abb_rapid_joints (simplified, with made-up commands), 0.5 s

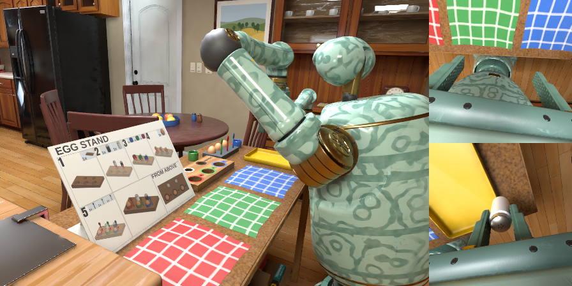R joints 93 1 71 92 49 140 38, 457 -552 893, 0 -1 -100, 0 -100 1, 31. L joints 148 16 -92 112 164 -103 125, 349 13 1064, 0 0 -100, 0 -100 0, 110. Torso joints 193. Base. Camera -58 818 1252, 60 -75 -28, -78 -63 4
T_ROB_R: MoveAbsJ [93.4,1.4,71.1,91.5,48.8,139.6,37.7], v10, fine, tool0;
T_ROB_R: g_MoveTo 30.9;
T_ROB_L: MoveAbsJ [148.1,16.5,-91.6,112.0,164.1,-102.8,125.1], v10, fine, tool0;
T_ROB_L: g_MoveTo 110.0;
Set_torso [192.7];
Set_base [0.0,0.0,0.0];

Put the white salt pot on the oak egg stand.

T_ROB_R: MoveAbsJ [95.4,-8.6,70.1,99.0,43.0,140.8,38.2], v150, fine, tool0;
T_ROB_R: g_MoveTo 26.4;
T_ROB_L: MoveAbsJ [148.1,16.5,-91.6,112.1,164.0,-102.7,125.2], v10, fine, tool0;
